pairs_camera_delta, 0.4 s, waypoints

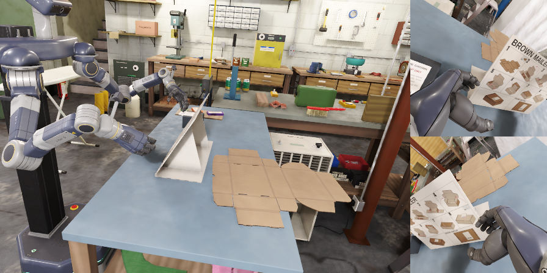R -219 3 971, 11 5 99, 85 52 -12, 44, tips 15 17 124, 21 77 125, 4 76 125, -12 77 122, -27 80 109. L -152 -178 1430, -13 72 -68, -90 -38 -23, 79, tips 15 1 124, 21 -93 126, 4 -94 125, -12 -95 122, -28 -96 107. Base. Camera 575, 7 -92 -38

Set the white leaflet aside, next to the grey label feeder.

R: position x=+59 y=+24 z=-5 rotation rx=+0.0 ry=+0.2 rz=+0.0 grip=+1 thumb thumb_x=+0 thumb_y=+0 thumb_z=+0 index index_x=+0 index_y=+0 index_z=+0 middle middle_x=+0 middle_y=+0 middle_z=+0 ring ring_x=+0 ring_y=+0 ring_z=+0 | L: position x=+59 y=+25 z=-9 rotation rx=+0.0 ry=-0.1 rz=+0.0 grip=-33 thumb thumb_x=+0 thumb_y=-18 thumb_z=+0 index index_x=+0 index_y=+14 index_z=+0 middle middle_x=+0 middle_y=+14 middle_z=+0 ring ring_x=+0 ring_y=+16 ring_z=+0 little little_x=+1 little_y=+13 little_z=+3 | base forward=+0 left=+0 turn_left=+0.0
